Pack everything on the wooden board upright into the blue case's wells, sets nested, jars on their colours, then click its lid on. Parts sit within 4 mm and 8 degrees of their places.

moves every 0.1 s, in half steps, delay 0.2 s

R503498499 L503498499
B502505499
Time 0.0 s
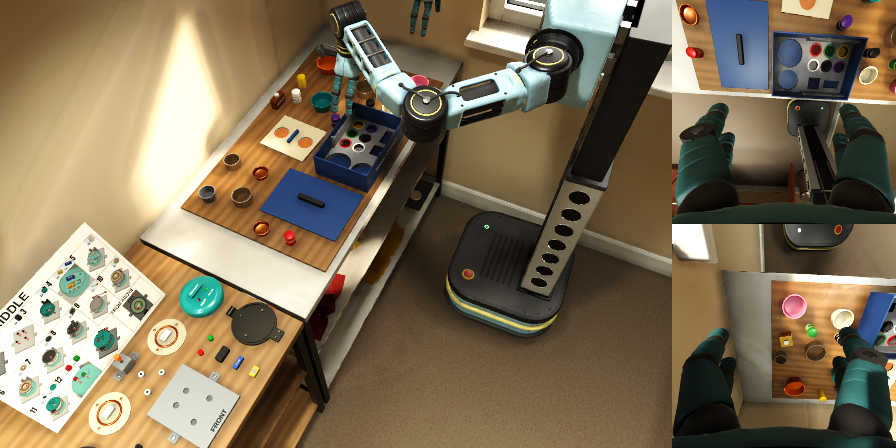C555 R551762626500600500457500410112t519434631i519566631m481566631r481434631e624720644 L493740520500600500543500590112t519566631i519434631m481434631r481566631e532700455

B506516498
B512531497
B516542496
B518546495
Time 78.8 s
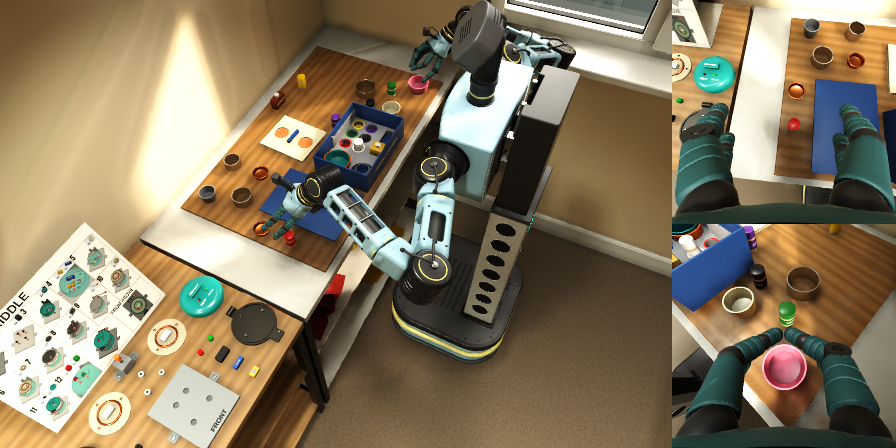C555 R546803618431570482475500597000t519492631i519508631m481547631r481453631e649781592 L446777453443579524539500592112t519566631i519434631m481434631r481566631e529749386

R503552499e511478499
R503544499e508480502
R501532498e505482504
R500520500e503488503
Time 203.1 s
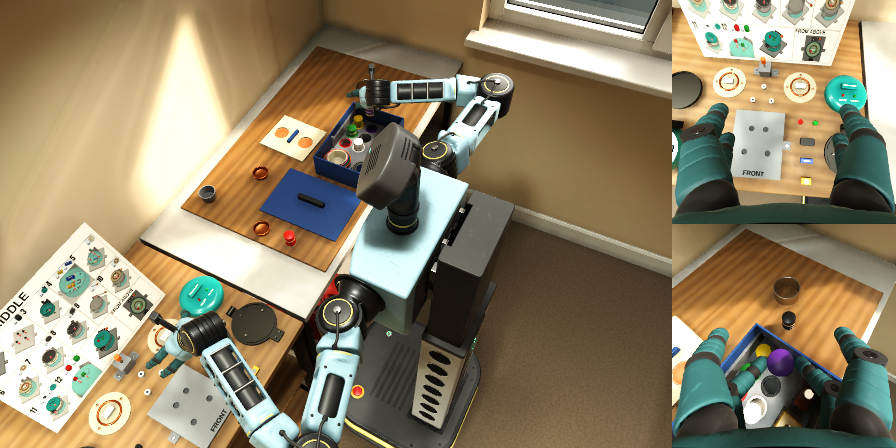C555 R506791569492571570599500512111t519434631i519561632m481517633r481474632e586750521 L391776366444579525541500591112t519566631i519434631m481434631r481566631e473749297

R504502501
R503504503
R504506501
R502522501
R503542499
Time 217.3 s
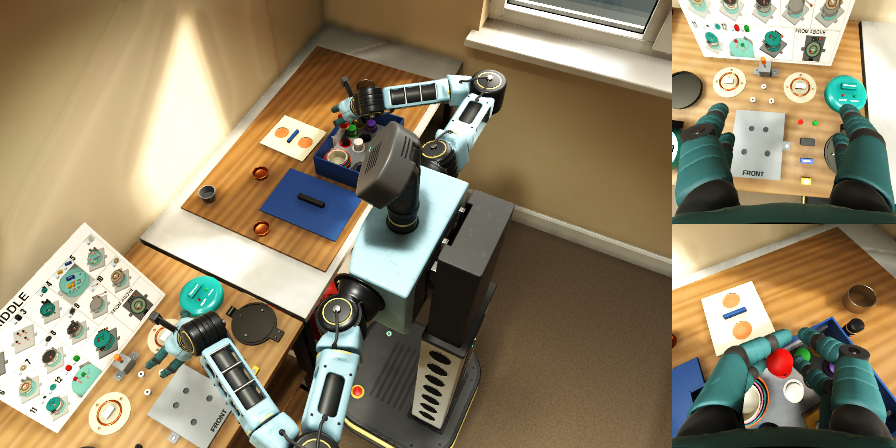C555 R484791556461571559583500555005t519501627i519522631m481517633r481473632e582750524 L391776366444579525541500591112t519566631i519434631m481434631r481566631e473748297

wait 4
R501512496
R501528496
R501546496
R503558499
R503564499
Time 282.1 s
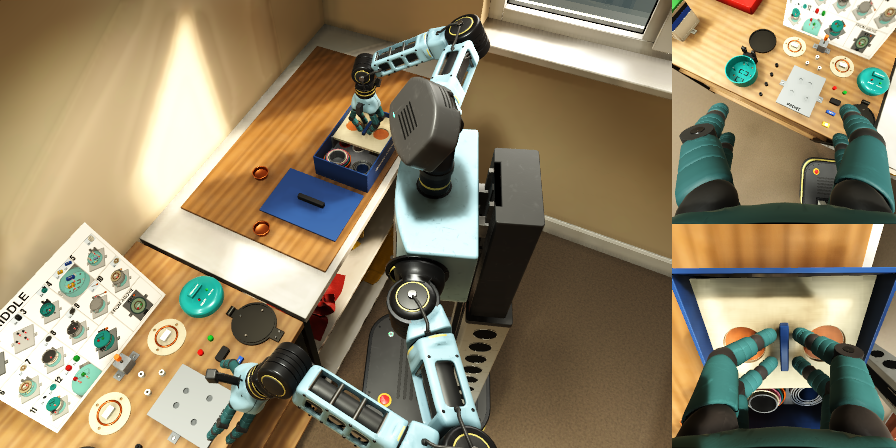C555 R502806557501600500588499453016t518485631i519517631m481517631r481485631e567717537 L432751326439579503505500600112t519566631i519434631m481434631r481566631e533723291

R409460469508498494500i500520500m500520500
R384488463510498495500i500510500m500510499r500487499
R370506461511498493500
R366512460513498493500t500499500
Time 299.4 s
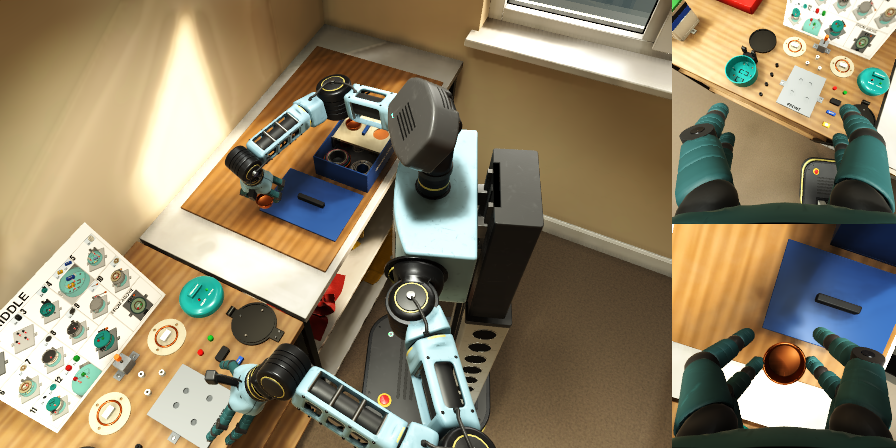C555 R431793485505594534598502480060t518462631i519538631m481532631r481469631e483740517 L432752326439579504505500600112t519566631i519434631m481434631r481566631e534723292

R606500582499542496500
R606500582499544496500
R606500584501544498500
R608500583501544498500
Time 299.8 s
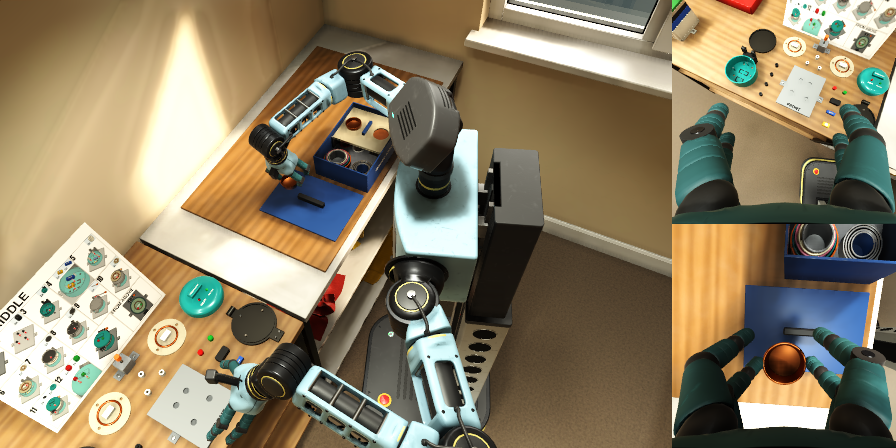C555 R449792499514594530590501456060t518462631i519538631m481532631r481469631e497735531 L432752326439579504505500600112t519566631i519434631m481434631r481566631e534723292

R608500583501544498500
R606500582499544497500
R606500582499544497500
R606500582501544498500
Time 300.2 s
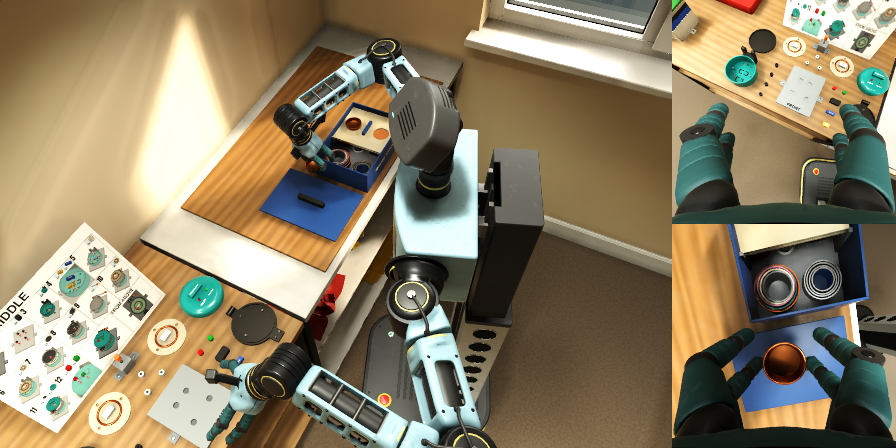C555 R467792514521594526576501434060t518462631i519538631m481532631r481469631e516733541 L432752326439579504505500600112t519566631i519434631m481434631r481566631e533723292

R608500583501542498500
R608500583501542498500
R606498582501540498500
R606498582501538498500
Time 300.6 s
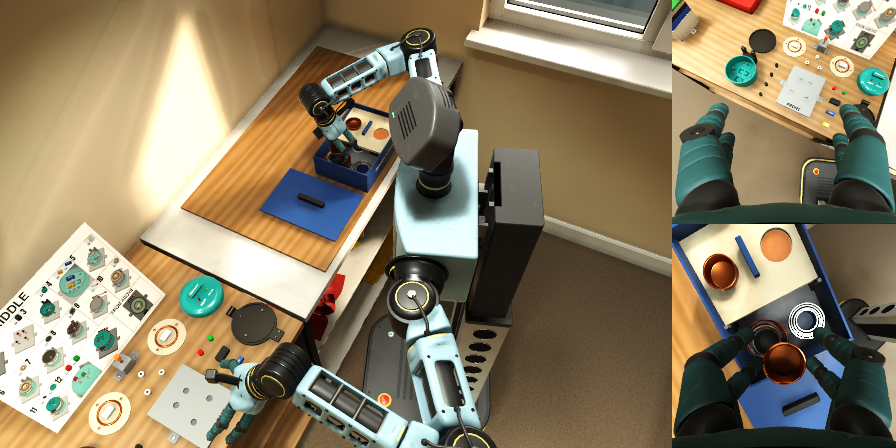C555 R483792526527594520559500419060t518462631i519538631m481532631r481469631e538730544 L432752326439579503505500600112t519566631i519434631m481434631r481566631e533723292

R605500579501536498500
R604500577501534498500e595478465
R590506568501530498500e573484469
R572514557501524498500e557490474
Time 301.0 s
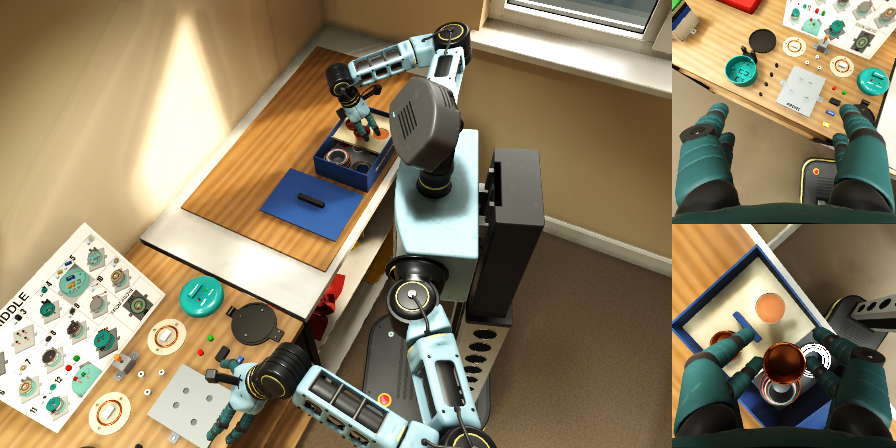C555 R504792542531594511536499407060t518462631i519538631m481532631r481469631e559724541 L432752326439579503505500600112t519566631i519434631m481434631r481566631e533723292

R547524536503518499500
R526528519503512499500
R510520507
R503510503500502500500
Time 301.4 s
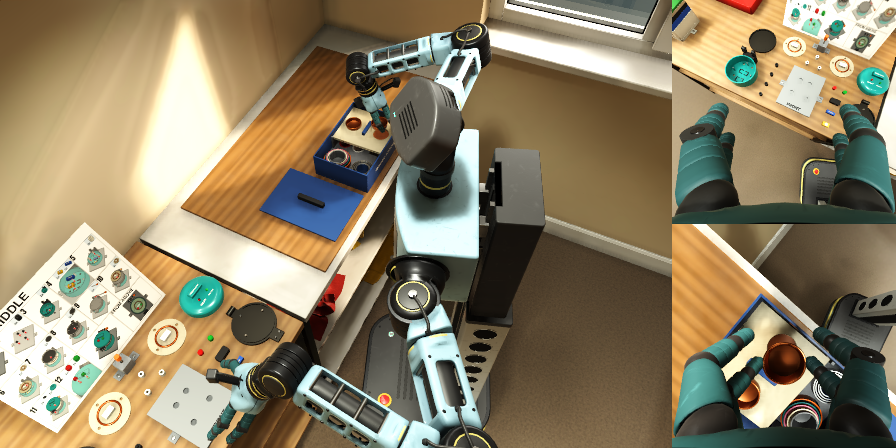C555 R516795551533594507522500402060t518462631i519538631m481532631r481469631e570722536 L432751326439579503505500600112t519566631i519434631m481434631r481566631e533723292

R500502500
hold
hold
hold
hold
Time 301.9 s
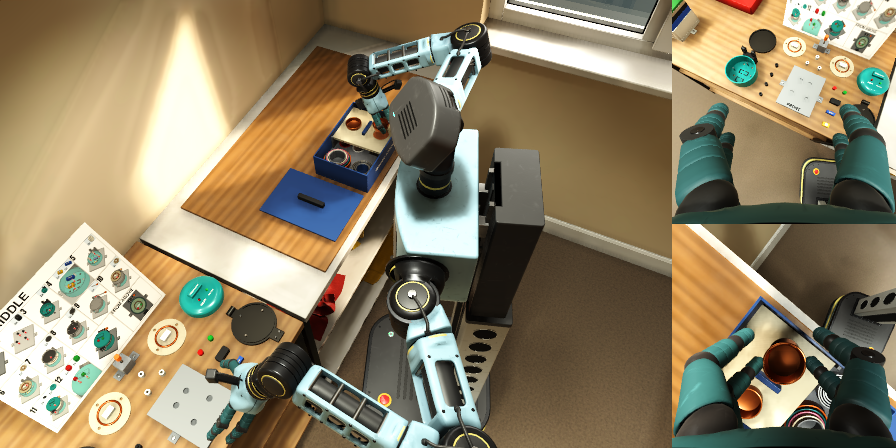C555 R516797552534594507520500402060t518462631i519538631m481532631r481469631e570722536 L432751326439579503505500600112t519566631i519434631m481434631r481566631e533723292

hold
hold
R501500498
hold
hold
R501498498
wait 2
R502510501
R502522501
R502530501
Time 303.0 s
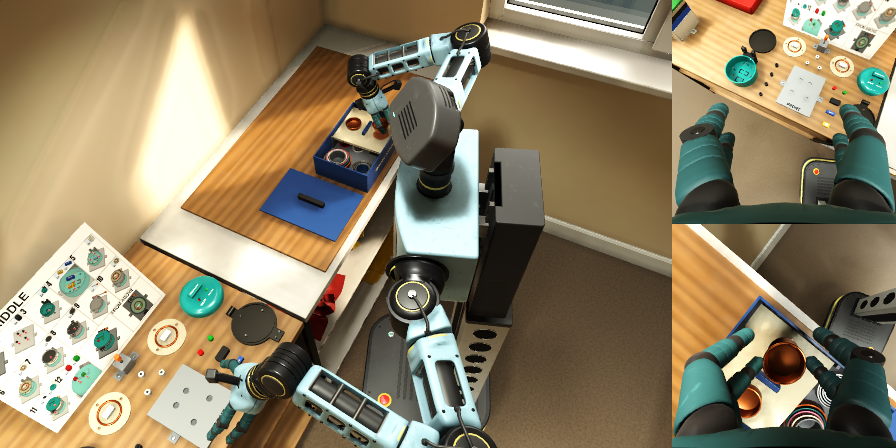C555 R516797551534594507520500402060t518462631i519538631m481532631r481469631e570722536 L432751326439579503505500600112t519566631i519434631m481434631r481566631e533723292

R502532501
R502528501
R500524500
R501514498
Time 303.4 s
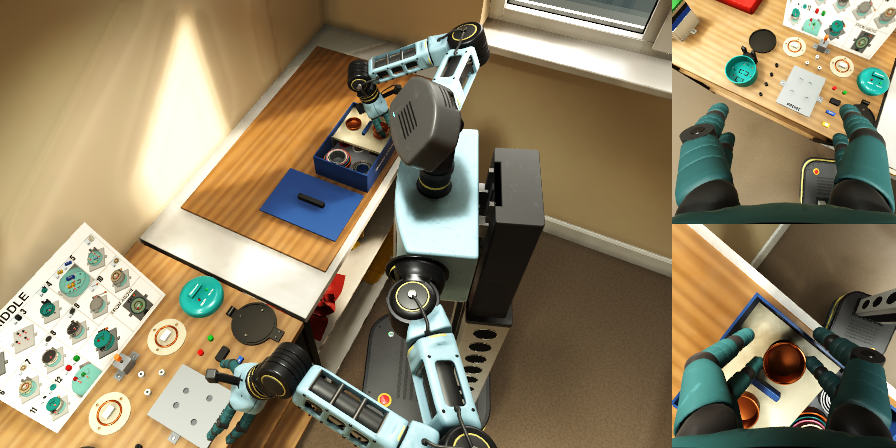C555 R516802552534594507520500402060t518462631i519538631m481532631r481469631e568722537 L432751326439579503505500600112t519566631i519434631m481434631r481566631e533723291

hold
hold
hold
Rm500504500r500498500
Rm500506500r500497500
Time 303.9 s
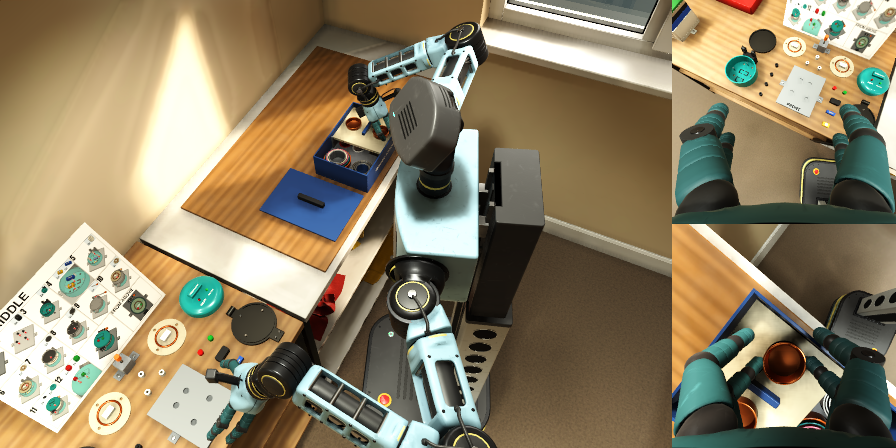C555 R516805551534594507520500402060t518462631i519538631m481532631r481469631e567722537 L432751326439579503505500600112t519566631i519434631m481434631r481566631e533723292

Rm500506500r500496500
Rm500503500r500498500
Rm500499500
hold
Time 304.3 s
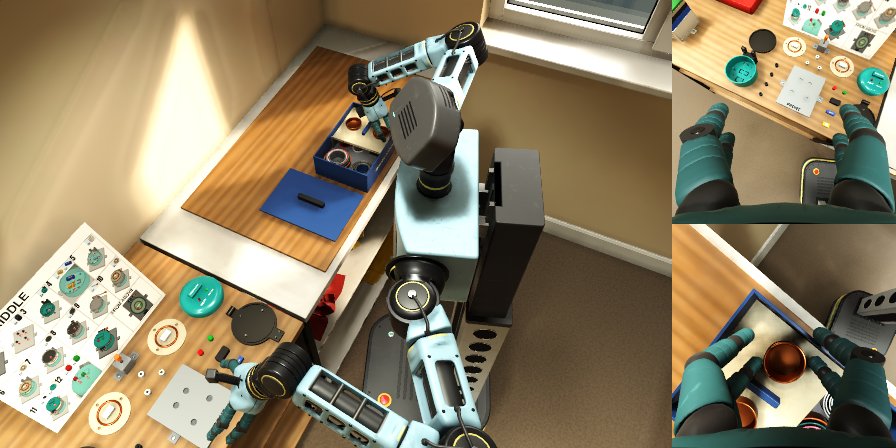C555 R516805551534594507520500402060t518462631i519538631m481537631r481466631e567722537 L432751326439579503505500600112t519566631i519434631m481434631r481566631e533723292

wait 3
R500474500502496501500
R499450497501490503500
R494432492499478504500
R487434481498466506500e523498486
R474448471498456506500e513504493
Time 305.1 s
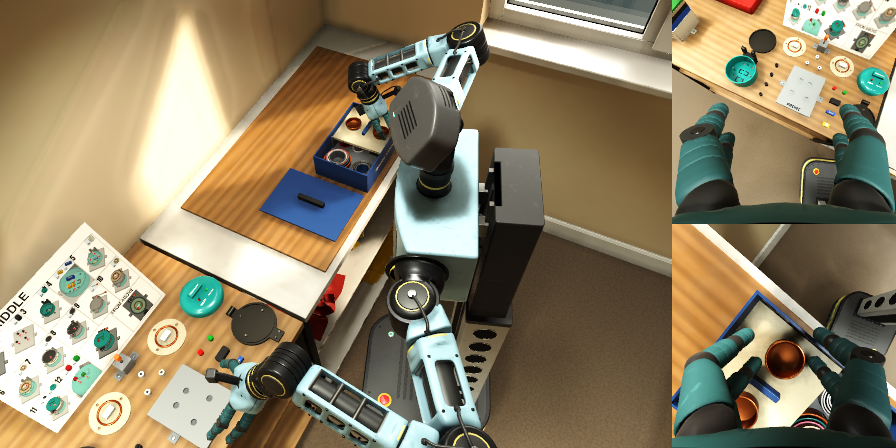C555 R516801552533594508522500403060t518462631i519538631m481536631r481466631e569722537 L432751326439579503505500600112t519566631i519434631m481434631r481566631e533723292

R463468463498454506500
R456486459496454505500
R455498456494454505500
R457504457494454505500
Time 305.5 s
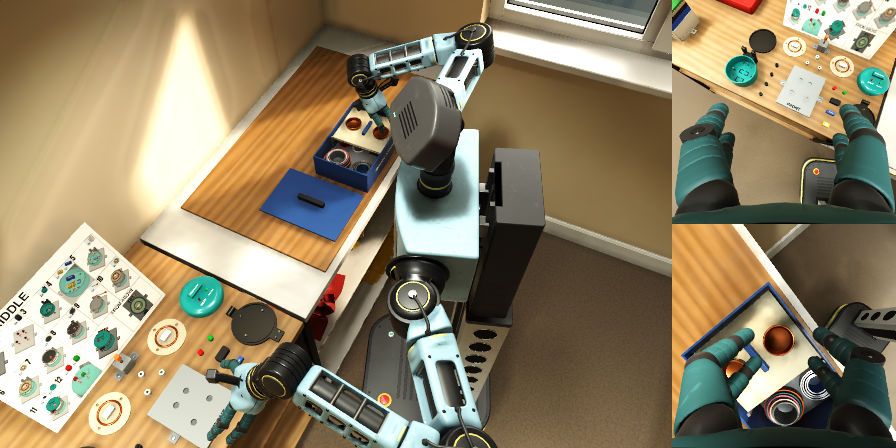C555 R512792547527595514544501410060t518462631i519538631m481536631r481466631e571722535 L432751326439579503505500600112t519566631i519434631m481434631r481566631e533723292

R459506458494454505500
R461506458494454505500
R460506460494454505500
R460506460494454506500
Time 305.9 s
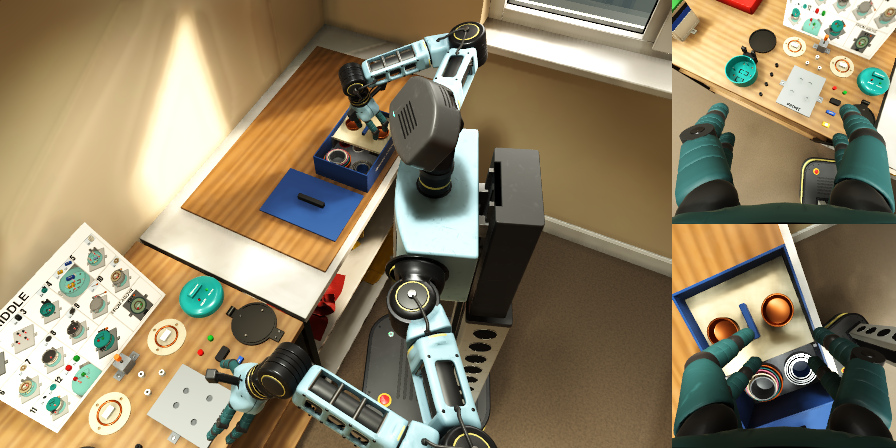C555 R504792540520596518567500426060t518462631i519538631m481536631r481466631e567722537 L432752326439579503505500600112t519566631i519434631m481434631r481566631e533723292

R462506463494454506500
R462506463494454505500
R462506463494454505500
R462506463493454502500
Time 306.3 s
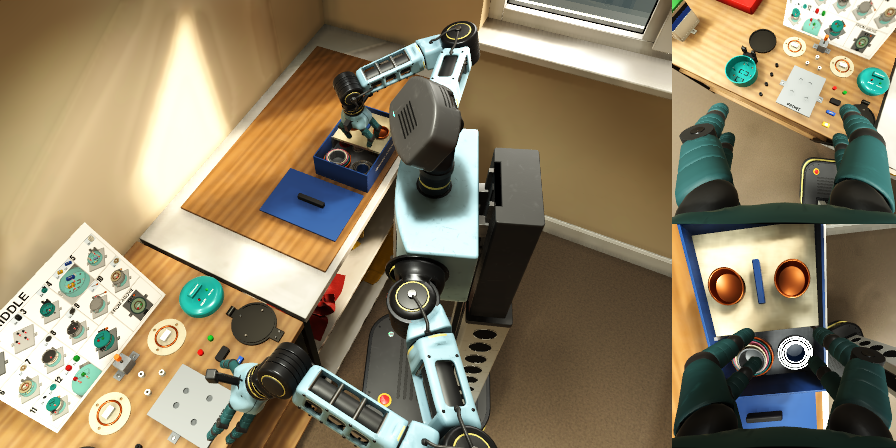C555 R498793534513597520583500445060t518462631i519538631m481536631r481466631e563723539 L432752326439579503505500600112t519566631i519434631m481434631r481566631e533723292

R463506463493454502500
R463506463493454502500
R463506463493454502500
R463504463493454502500
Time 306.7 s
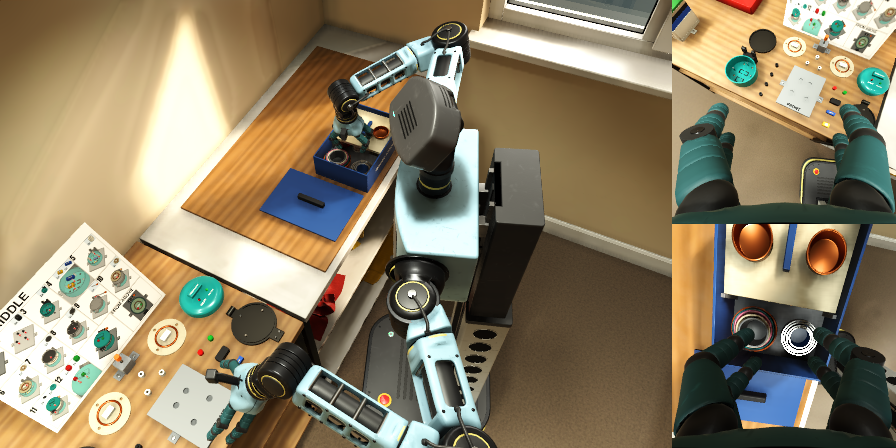C555 R490794526505598518596500474060t518462631i519538631m481536631r481466631e557724541 L432752326439579503505500600112t519566631i519434631m481434631r481566631e533723292

R463504463493454502500
R463506463494454500500
R463506463492454499500
R462506463492456499500
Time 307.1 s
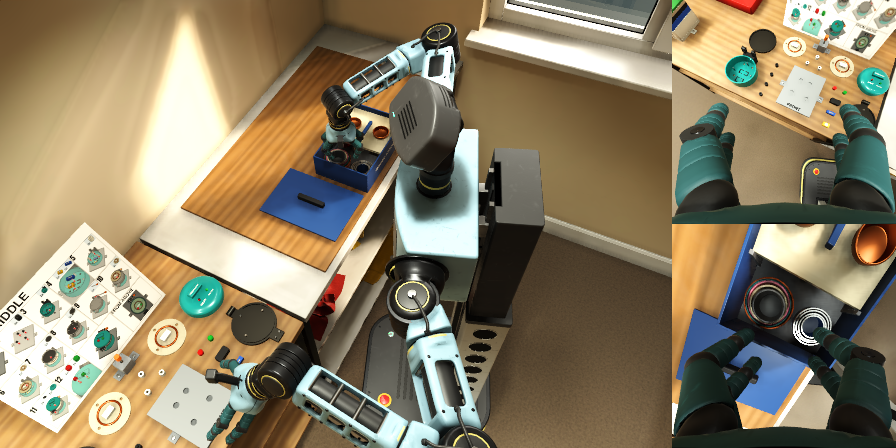C555 R483795520500599515600500502060t518462631i519538631m481536631r481466631e551726543 L432752326439579503505500600112t519566631i519434631m481434631r481566631e533723292

R462506463492456499500
R460506462494454500500
R460506462494454498500
R460506462494454498500
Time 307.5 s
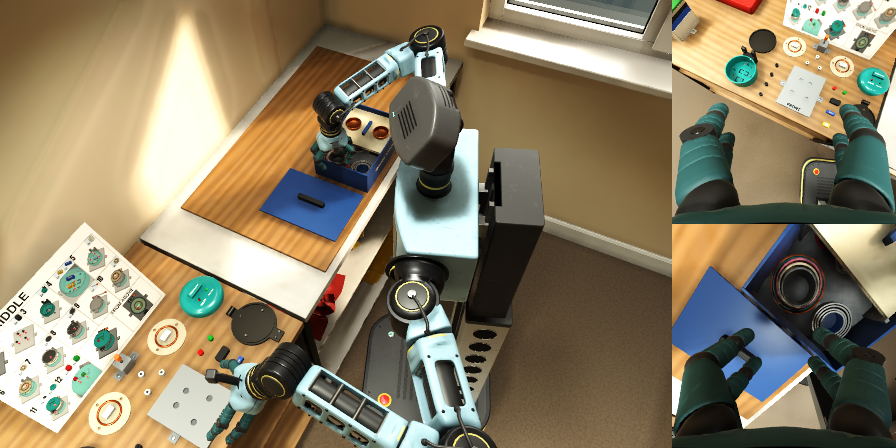C555 R476796513497599510596500529060t518462631i519538631m481536631r481466631e543728544 L432752326439579503505500600112t519566631i519434631m481434631r481566631e533723292

R460506460494454498500
R458506459494454498500
R456508459495454496500
R458518459495454496500e438512491
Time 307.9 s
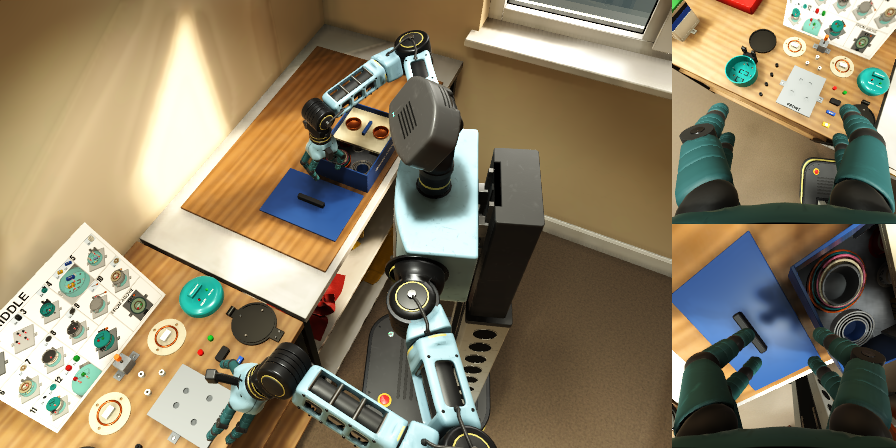C555 R468798506497600506584500555060t518462631i519538631m481536631r481466631e534731544 L432752326439579503505500600112t519566631i519434631m481434631r481566631e533723292

R462528463495456496500
R470538469495458496500
R481544479497464497500
R491540489496472499500
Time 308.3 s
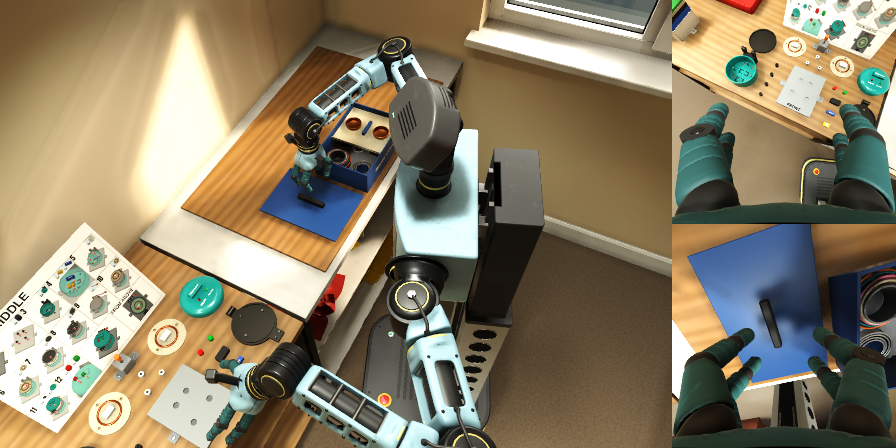C555 R462800500498600502568500574060t518462631i519538631m481536631r481466631e523734543 L432752326439579503505500600112t519566631i519434631m481434631r481566631e533723292

R497530497498480499500
R500516500
hold
hold
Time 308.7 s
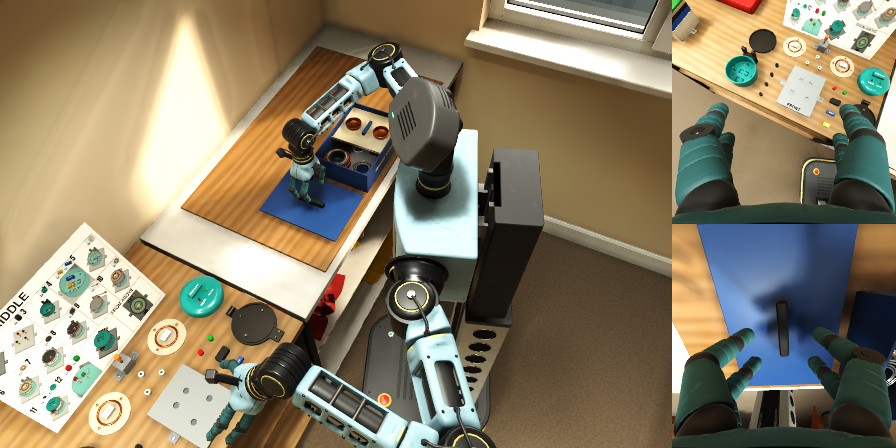C555 R458808496500600500550500587060t518462631i519538631m481536631r481466631e518737541 L432752326439579503505500600112t519566631i519434631m481434631r481566631e533723292

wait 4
R504500501
hold
hold
hold
Rt500509500i500494500m500494500r500506500
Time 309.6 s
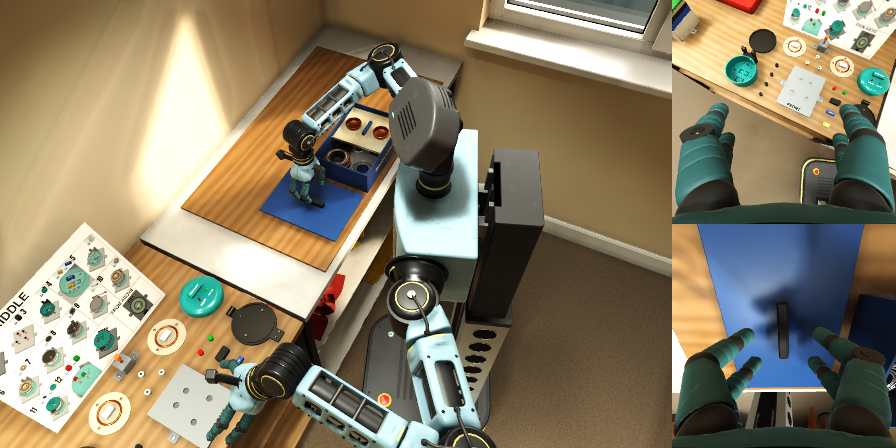C555 R458809496500600500548500588060t518462631i519538631m481536631r481466631e518737541 L432752326439579503505500600112t519566631i519434631m481434631r481566631e533723292

hold
Rt500508500i500494500m500494500r500506500
Rt500507500i500495500m500495500r500505500
Rt500507500i500495500m500495500r500505500
Rt500507500i500495500m500495500r500505500
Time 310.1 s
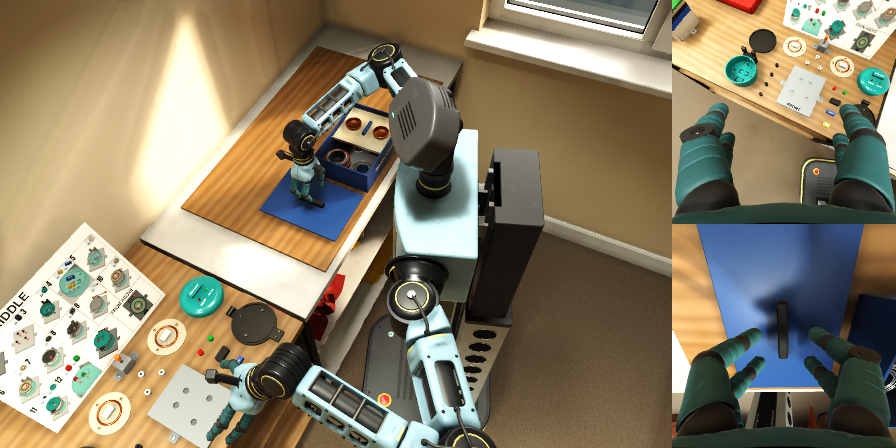C555 R458809496500600500548500588047t518470631i519533631m481531632r481471632e518737541 L432752326439579503505500600112t519566631i519434631m481434631r481566631e533723292

Ri500495500m500495500r500505500
Ri500495500m500495500
Ri500495500m500496500
Ri500495500
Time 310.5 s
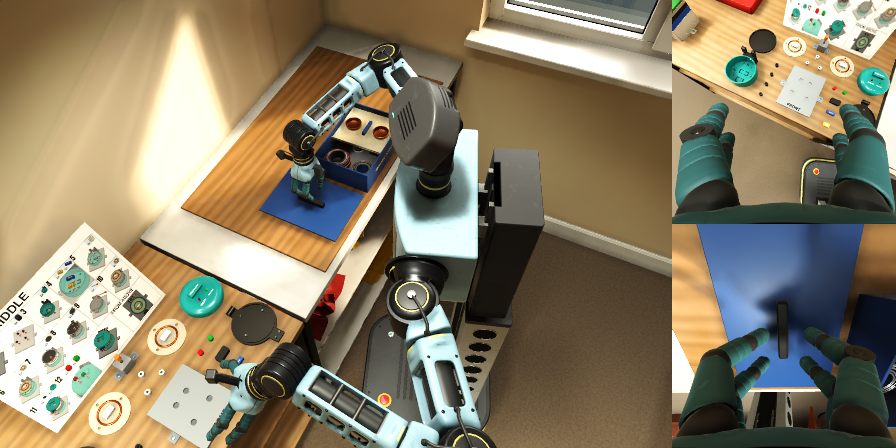C555 R458809496500600500548500588033t518478631i519528631m481525632r481476632e518737541 L432752326439579503505500600112t519566631i519434631m481434631r481566631e533723292

hold
hold
R500520500500498500500
R498540499
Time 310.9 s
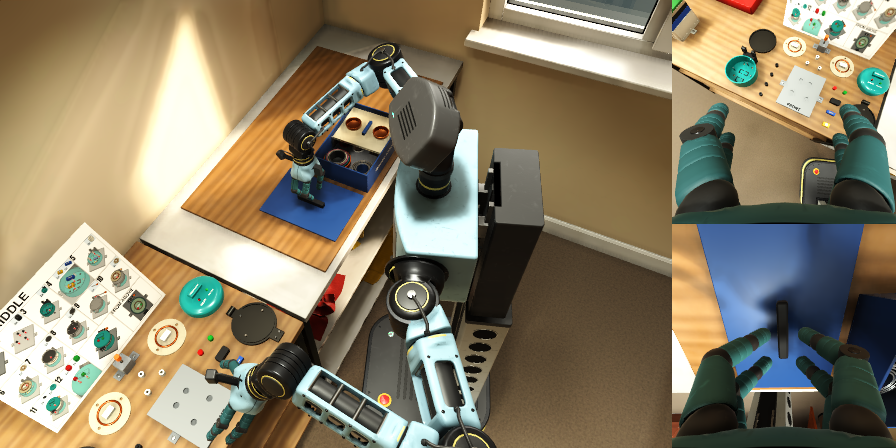C555 R458809496500600500548500588027t518479631i519522631m481522632r481478632e518737541 L432752326439579503505500600112t519566631i519434631m481434631r481566631e533723292

R498552499
R498548499
R500540500
R502530501
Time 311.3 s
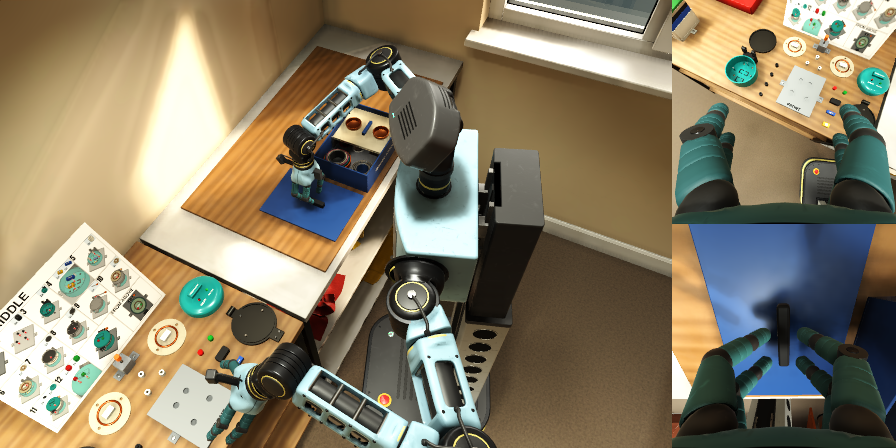C555 R457814496501600500547500588026t518479631i519521631m481521631r481478632e516739540 L432752326439579503505500600112t519566631i519434631m481434631r481566631e533723292

R504520501
hold
hold
hold
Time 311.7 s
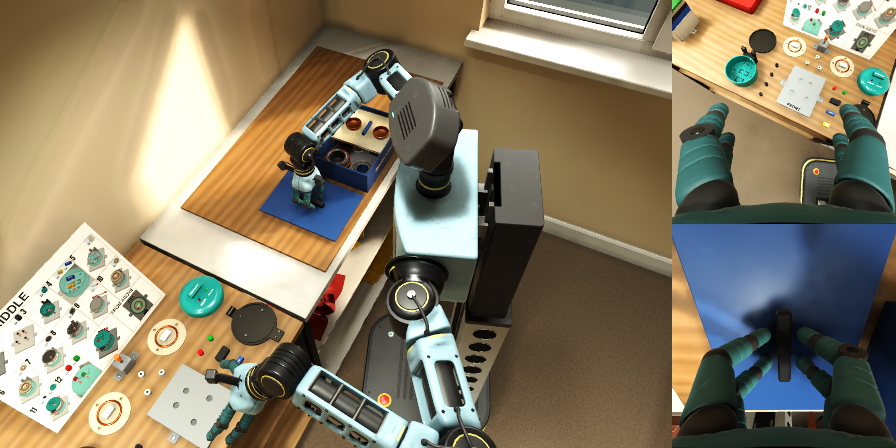C555 R457820496500600500547500588026t518479631i519521631m481521631r481478632e515741540 L432752326439579503505500600112t519566631i519434631m481434631r481566631e533723292

Rt500505500i500495500m500494500r500506500
hold
Rt500505500i500494500m500494500r500506500
Rt500505500i500494500m500494500r500506500
Rt500505500i500494500m500494500r500506500
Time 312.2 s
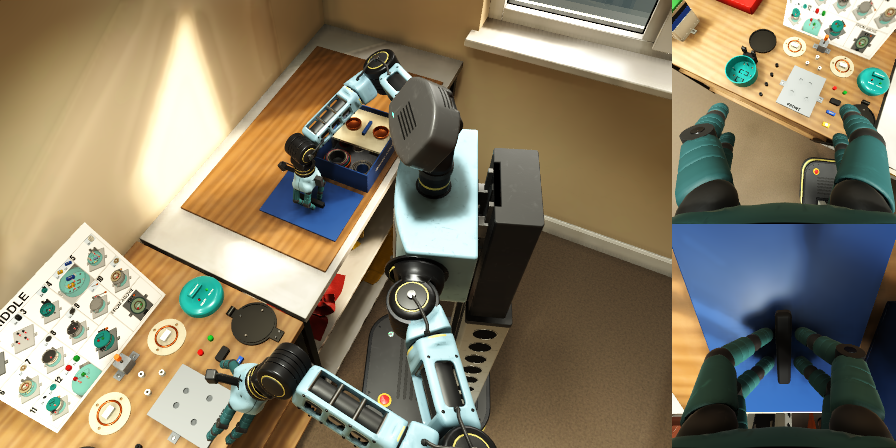C555 R457821496500600500547500588020t518482631i519518631m481518632r481482632e516741540 L432752326439579503505500600112t519566631i519434631m481434631r481566631e533723292

Rt500501500i500497500m500499500r500501500
Rt500510495i500484492m500483492r500517492
Rt500521489i500469482m500468481r500532481
R501494498t500527483i500461471m500460470r500541470
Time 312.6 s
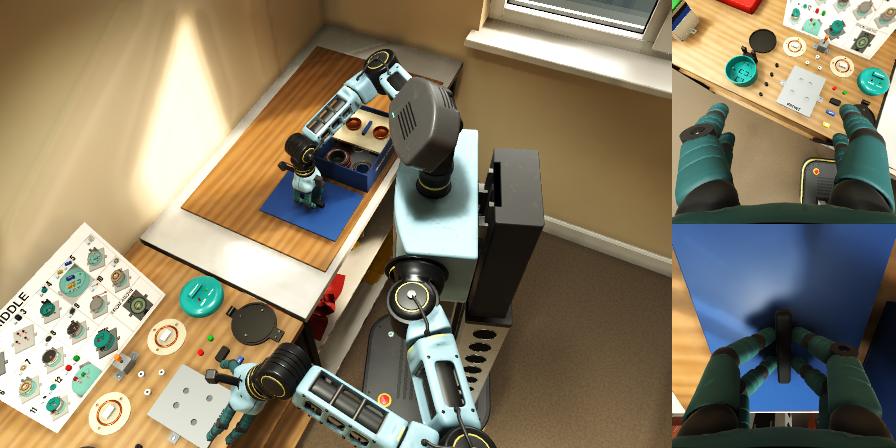C555 R457821496500600500547500588013t518485632i519514632m481514632r481485632e516741540 L432752326439579503505500600112t519566631i519434631m481434631r481566631e533723292

R501466498500506500500t500526484r500540471
R501432498499514502500t500526485
R502400501502526501500
R504380501500536500500m500461471
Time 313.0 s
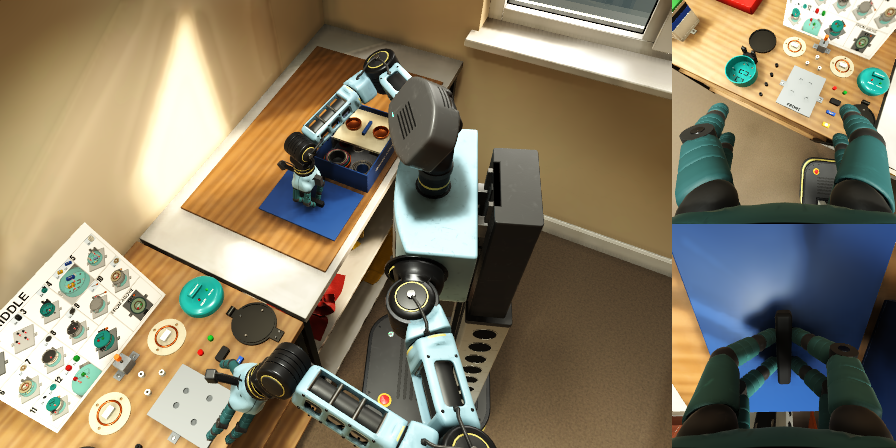C555 R457818496500600500549500587009t518487630i519513631m481513631r481487631e516741540 L432752326439579503505500600112t519566631i519434631m481434631r481566631e533723292

R503376503500540500500
R505378506500542500500
R511388518500544500500
R520396536500546500500
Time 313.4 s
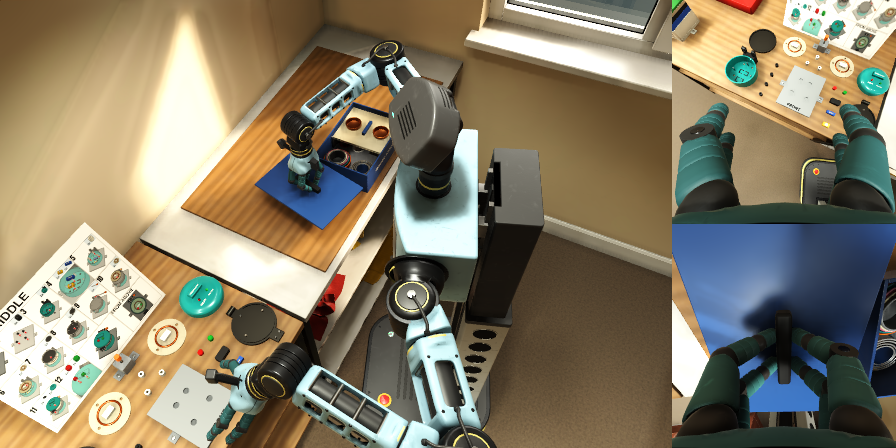C555 R457801496500600500564500577009t518487630i519513631m481513631r481487631e519736542 L432752326439579503505500600112t519566631i519434631m481434631r481566631e533723292

R532418558501546498500
R540440578501546498500
R547466590501546498500
R551482596500546500500
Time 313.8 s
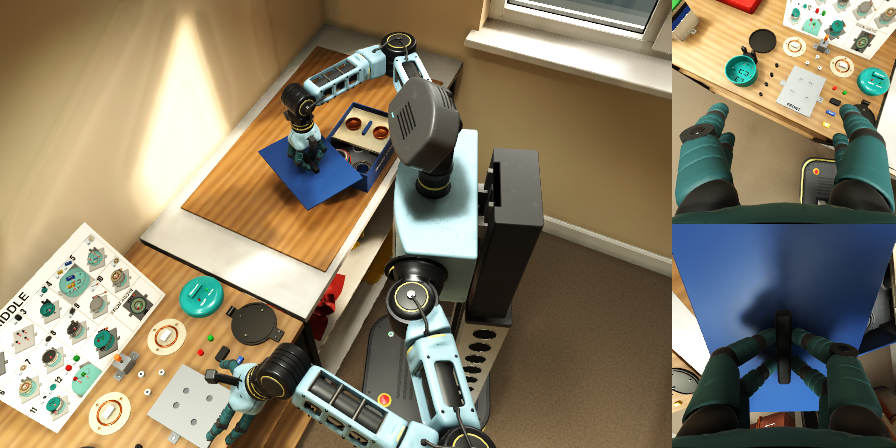C555 R461782503500600500584500555009t518487630i519513631m481513631r481487631e525731543 L432752326439579503505500600112t519566631i519434631m481434631r481566631e533723292

R551494596500546500500
R552498594500546500500
R552498594501546498500
R551498596501546498500e570494491
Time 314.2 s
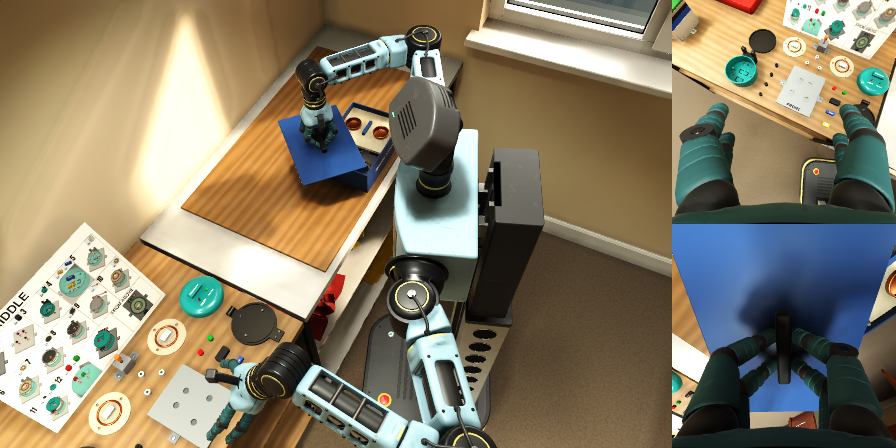C555 R469779520499600500596501529009t518487630i519513631m481513631r481487631e540728544 L432751326439579503505500600112t519566631i519434631m481434631r481566631e533723292

R553496597503546499500e561498488
R553498599502546501500e559500485
R555500599502546501500
R555506599500546500500t500525486
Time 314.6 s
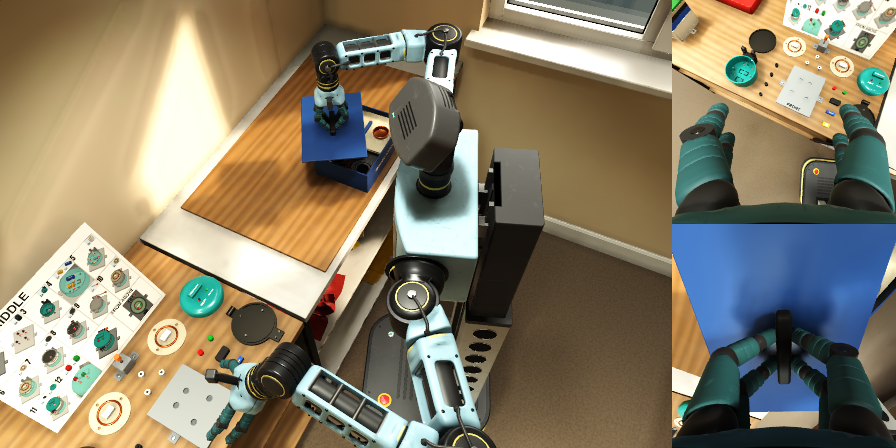C555 R478779537500600500600500502009t518487630i519513631m481513631r481487631e553726543 L432752326439579503505500600112t519566631i519434631m481434631r481566631e533723291

R553526597501546498500
R547548588501544498500
R538572566503540499500
R524580543502534501500
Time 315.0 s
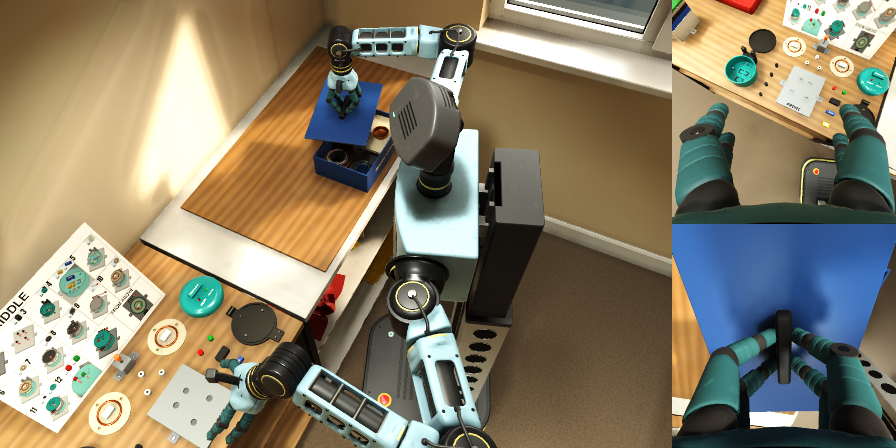C555 R487782554500600499596500474009t518487630i519512631m481513631r481487631e561725540 L432751326439579503505500600112t519566631i519434631m481434631r481566631e533723291

R512570521502526501500
R505550506502518501500e492508504
R501526498
hold
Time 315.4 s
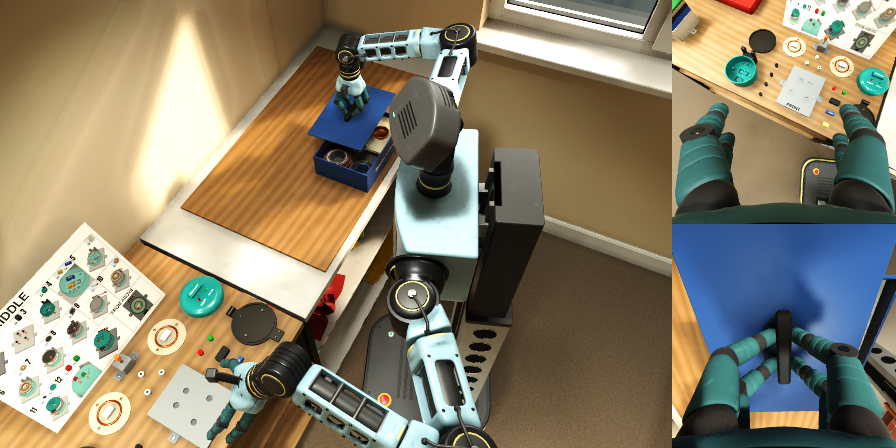C555 R491795562500600499589500455009t518487630i519512631m481513631r481487631e563725540 L432751326439579503505500600112t519566631i519434631m481434631r481566631e533723292

R501500498
hold
hold
hold
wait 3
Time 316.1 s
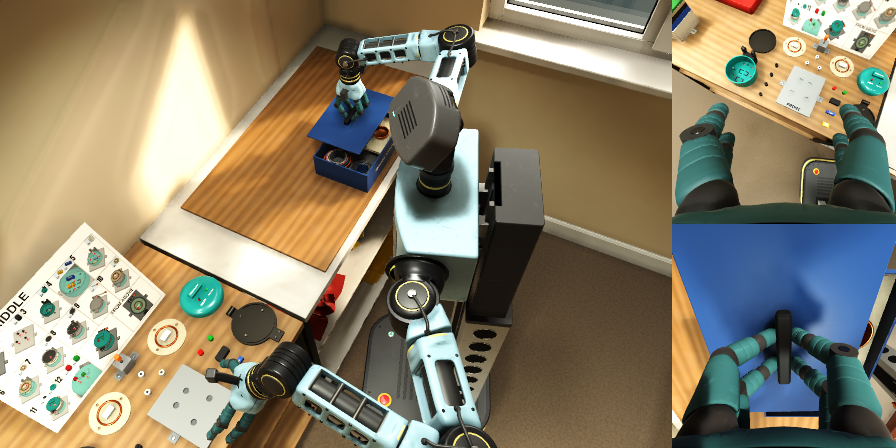C555 R491798562500600500588500453009t518487630i519512631m481513631r481487631e562725540 L432751326439579503505500600112t519566631i519434631m481434631r481566631e533723292

R501496496
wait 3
R510498469500502500500
R518500445
R522500429
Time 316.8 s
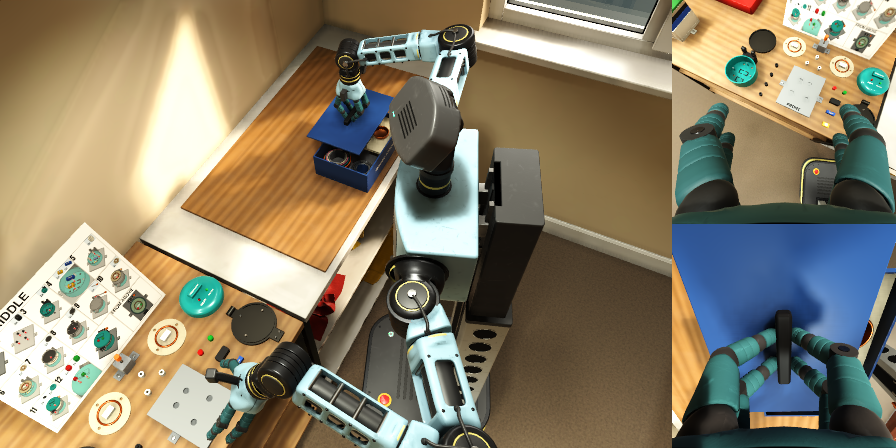C555 R491797562500600500588500453009t518487630i519512631m481513631r481487631e562725540 L432751326439579503505500600112t519566631i519434631m481434631r481566631e533723292

R521500435
R516500444
R513502454
R511502466
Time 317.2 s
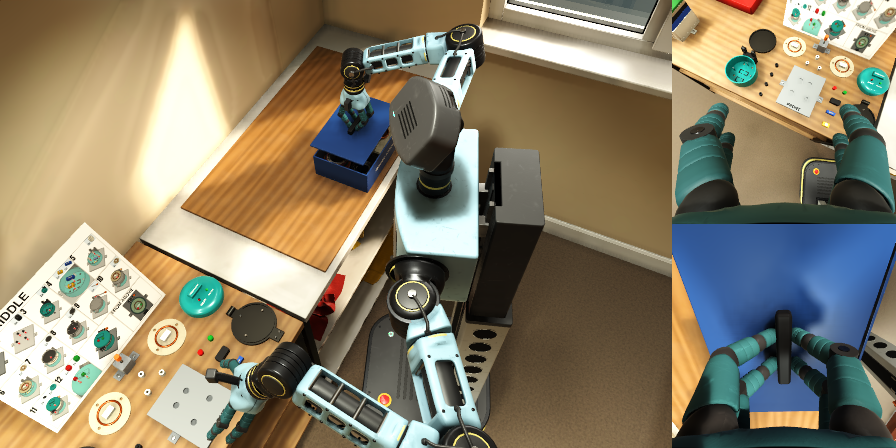C555 R494798551500600501588500452009t518487630i519512631m481513631r481487631e566724538 L432751326439579503505500600112t519566631i519434631m481434631r481566631e533723292

R508502475
R505502483t500524487i500461471
R503502490498502499500
R502504494
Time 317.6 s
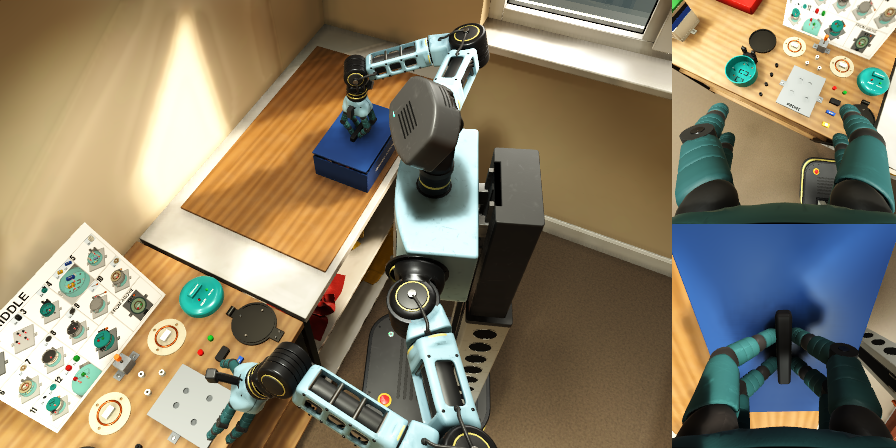C555 R496799545500600500588500452009t518487630i519512631m481513631r481487631e569723537 L432751326439579503505500600112t519566631i519434631m481434631r481566631e533723292

R501506498
R501508498
R503508499
R503506499
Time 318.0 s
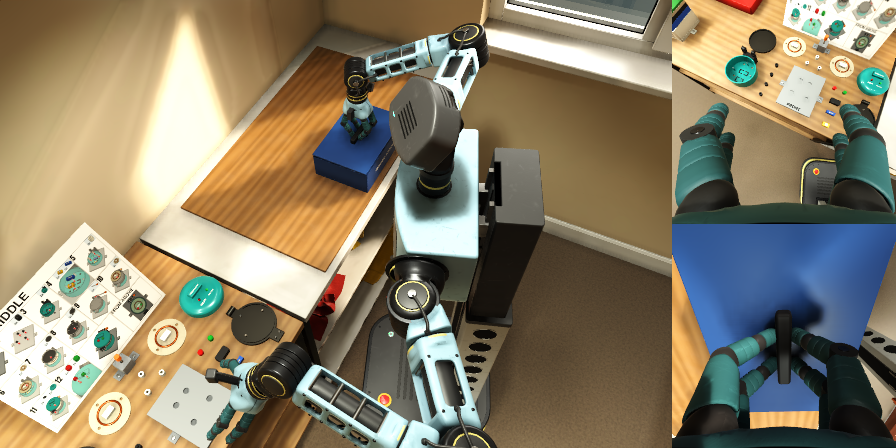C555 R496800544500600500587499451009t518487630i519512631m481513631r481487631e568723537 L432751326439579503505500600112t519566631i519434631m481434631r481566631e533723292

hold
hold
R503502499503500499500
hold
hold
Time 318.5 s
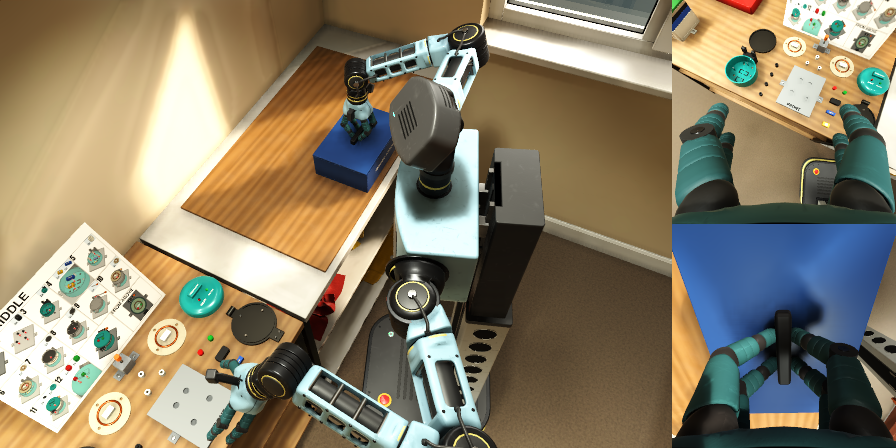C555 R496801544500600499587500452009t518487630i519512631m481512631r481487631e568723537 L432752326439579503505500600112t519566631i519434631m481434631r481566631e533723292

R503506499e497508501
R503512499
R502516501
R502522501
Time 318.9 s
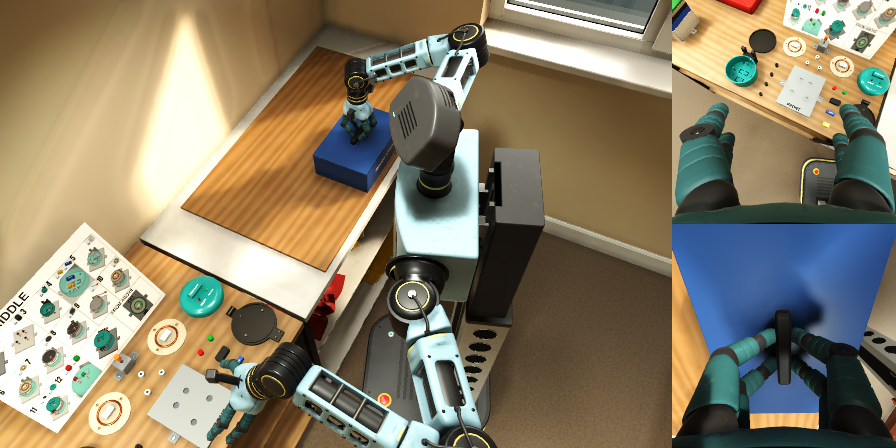C555 R496801544500600499588500452009t518487630i519512631m481512631r481487631e568723537 L432752326439579503505500600112t519566631i519434631m481434631r481566631e533723292

R502526501t500526485i500462472m500461472r500539472
R502530501
hold
hold
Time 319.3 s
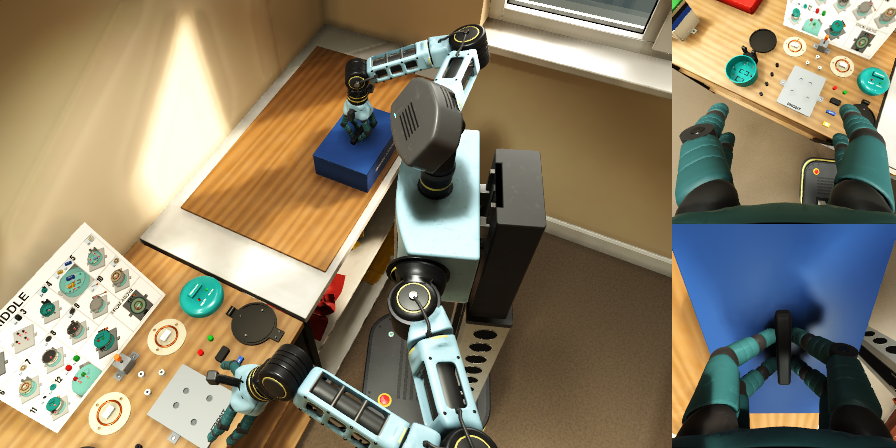C555 R496801544499600499588500452009t518487630i519512630m481512630r481487631e568724537 L432752325439579504505500600112t519566631i519434631m481434631r481566631e533723292

R502522501
R502514501
R502508501
R502500501
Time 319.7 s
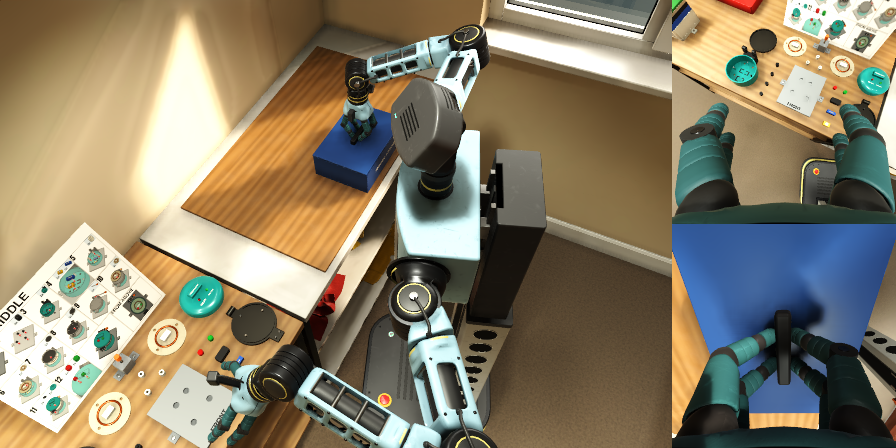C555 R496801544499600499588500452009t518487630i519512630m481512630r481487630e568724537 L432752325439579504505500600112t519566631i519434631m481434631r481566631e533723292

R502498501
R502496501
R502494501
hold
